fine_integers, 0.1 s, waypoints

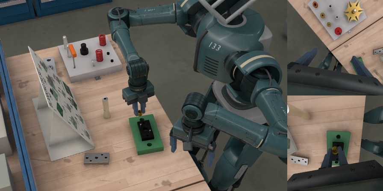R 375 -22 102, -1 0 -100, -99 -13 1, 18. L 338 360 245, -1 -2 -100, 66 -75 1, 110. Base. Camera 769 1204 1343, -24 -70 -67, -94 34 -3
37546,-2216,10183,23633,-20652,-81,1834,33765,36024,24516,29293,10976,-172,11000,0,0,0

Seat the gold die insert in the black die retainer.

36910,1740,7749,23812,-20445,-80,1205,33738,36007,24528,29300,10898,-146,11000,-17,-13,0
